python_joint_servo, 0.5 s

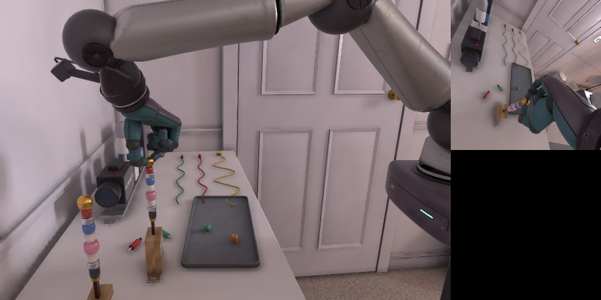R joints -15 55 -2 45 -28 102 127, 646 46 216, 1 0 -100, -40 -92 0, 5, tips 18 32 106, 18 61 108, 6 44 63, -10 42 56, -22 41 51. Torso joints 626. Base. Camera 507 572 401, 1 -96 -28, -100 -1 0
arm.servo_j([-0.258, 0.968, -0.026, 0.789, -0.491, 1.774, 2.218])
arm.gripper.move(0.005)
arm.move_thumb(0.018, 0.032, 0.106)
arm.move_index(0.018, 0.061, 0.108)
arm.move_middle(0.006, 0.044, 0.063)
arm.move_ring(-0.010, 0.042, 0.056)
arm.move_little(-0.022, 0.041, 0.051)
torso.move(0.626)
base.move(0.000, 0.000, 0.000)

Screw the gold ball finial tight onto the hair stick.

arm.servo_j([-0.258, 0.980, -0.028, 0.768, -0.483, 1.797, 2.224])
arm.gripper.move(0.002)
arm.move_thumb(0.018, 0.033, 0.106)
arm.move_index(0.018, 0.060, 0.108)
arm.move_middle(0.006, 0.045, 0.062)
arm.move_ring(-0.010, 0.043, 0.056)
arm.move_little(-0.021, 0.041, 0.052)
